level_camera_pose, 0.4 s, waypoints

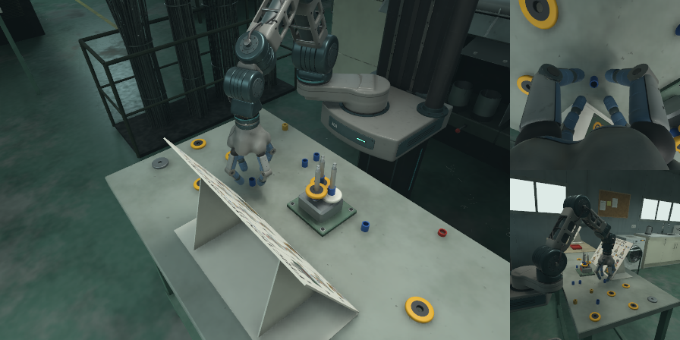R -47 609 696, 0 100 0, 60 0 -80, 56, tips 0 -38 158, 37 0 157, 0 38 158, -38 0 158. Base. Camera 1503, -4 65 76, 100 6 0
R488652424500600500560500420056t500500500i500500500m500500500r500500500 B500500500

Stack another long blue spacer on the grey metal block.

R488657424500600500560500420022t500519500i483500500m500481500r519500500
